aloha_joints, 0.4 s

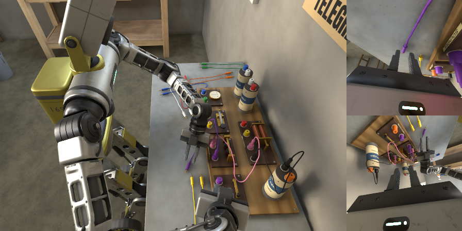R joints 21 60 9 96 -75 97 -53, 425 -347 258, 26 70 -67, -94 34 0, 24. L joints 51 9 -72 83 78 -71 129, 366 -118 40, -23 -53 -82, 91 -41 0, 24. Torso joints 411. Base. Camera 291 -582 845, 1 66 -75, 100 -4 -2
[0.896, 0.158, -1.263, 1.449, 1.354, -1.231, 2.247, 0.21, 0.365, 1.048, 0.150, 1.683, -1.304, 1.687, -0.929, 0.22, 0.411, 0.000, 0.000, 0.000]

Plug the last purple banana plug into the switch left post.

[0.861, 0.122, -1.284, 1.392, 1.323, -1.190, 2.220, 0.21, 0.365, 1.049, 0.150, 1.682, -1.303, 1.687, -0.929, 0.22, 0.411, 0.000, 0.000, 0.000]
